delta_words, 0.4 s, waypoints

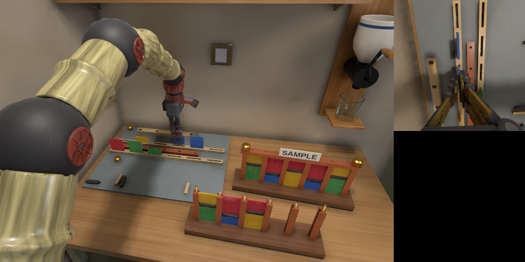R -94 599 826, -1 100 0, -18 0 -98, 4. Base. Camera 1490, -1 57 82, 100 2 0

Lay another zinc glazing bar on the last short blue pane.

R right 34 up 79 near 45 tipaway 0 close 4 B500500500
